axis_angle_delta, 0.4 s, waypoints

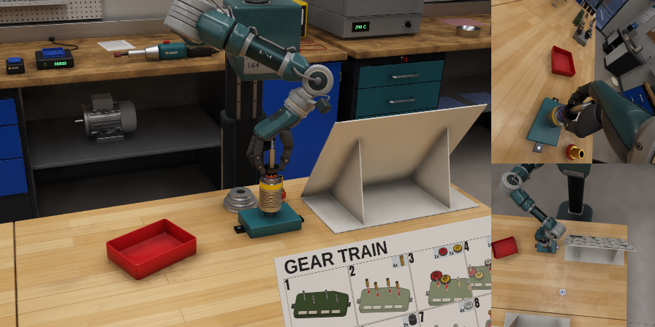R 540 -79 1017, 1 0 -100, -2 -100 0, 29, tips 15 24 124, 23 69 125, 6 68 124, -10 40 62, -21 40 55. Base. Camera 1737 -422 1583, -89 21 -41, 22 97 1

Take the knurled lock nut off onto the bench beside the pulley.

position: 0.1 -0.1 0.2; rotation: -0.01 -0.01 1.00 51.4; gripper: 1.4; thumb: 0.2 1.6 -0.4; index: -0.1 -0.8 -0.1; middle: 0.0 -0.5 -0.1; ring: 0.0 0.1 -0.4; little: 0.0 0.1 -0.3
base: 0.0 0.0 0.0
